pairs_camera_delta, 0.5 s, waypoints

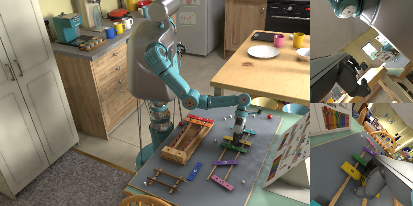R 441 204 1604, 9 83 54, -52 51 -69, 11, tips 17 27 107, 18 64 108, 6 43 71. L 215 -347 2185, 56 81 -16, -34 40 85, 19, tips 16 -23 106, 17 -71 108, 7 -44 74. Base. Camera 1098, -9 -83 -54

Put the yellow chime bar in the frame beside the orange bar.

R: position x=-19 y=-27 z=-7 rotation rx=-1.2 ry=-11.1 rz=-7.3 grip=-11 thumb thumb_x=+0 thumb_y=+6 thumb_z=-3 index index_x=+1 index_y=-9 index_z=-3 middle middle_x=+0 middle_y=+0 middle_z=-6 | L: position x=+0 y=+0 z=+0 grip=+1 thumb thumb_x=+0 thumb_y=+0 thumb_z=+0 index index_x=+0 index_y=+0 index_z=+0 middle middle_x=+0 middle_y=+0 middle_z=+0 | base forward=+0 left=+0 turn_left=+0.0
